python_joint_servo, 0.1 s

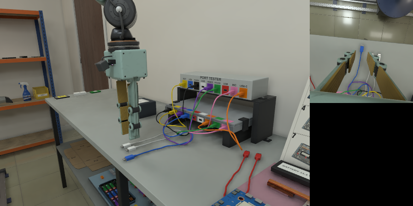R joints 34 28 118 0 34 148, 565 -362 103, 0 0 -100, 4 100 0, 42. Torso joints 22. Camera 268 -917 343, 56 79 -25, 81 -59 -4
arm.servo_j([0.594, 0.486, 2.057, -0.001, 0.597, 2.588])
arm.gripper.move(0.042)
torso.move(0.022)

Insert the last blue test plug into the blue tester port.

arm.servo_j([0.593, 0.524, 2.077, 0.001, 0.538, 2.588])
arm.gripper.move(0.024)
